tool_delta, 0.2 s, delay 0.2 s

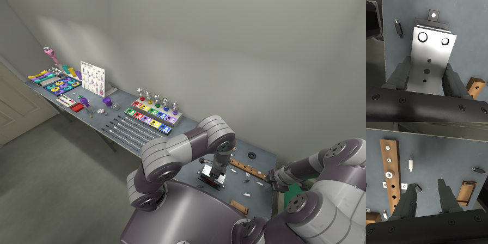R 464 738 174, -1 100 0, -25 0 -97, 42. L 183 765 243, 0 100 0, 50 0 86, 58. Base. Camera 867, 0 76 65, 100 0 0

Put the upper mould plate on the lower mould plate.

R500500500500500500500 L501500506500500500490 B500500500
